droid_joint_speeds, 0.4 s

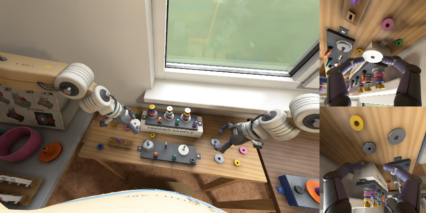R joints 87 51 -111 118 -44 -12 -7, 357 -208 55, 17 38 -91, -91 41 0, 46, tips 0 -32 130, 0 31 131. L joints 93 38 -111 120 -48 -18 17, 376 147 82, 23 -34 -91, 84 54 1, 38, tips 0 28 130, 0 -26 131. Torso joints 462. Base. Camera 99 9 583, 61 8 -79, 12 -99 0

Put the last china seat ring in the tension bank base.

[-0.14, 0.00, -0.04, -0.17, 0.13, -0.01, -0.17, 0.63, 0.000, 0.000, 0.000, 0.000, 0.000, 0.000, 0.07, -0.68, 0.08, 0.12, -0.15, -0.07, 0.39, 0.82, 0.000, 0.023, 0.012, 0.000, -0.032, 0.025, 0.001, 0.000, 0.000, 0.000]
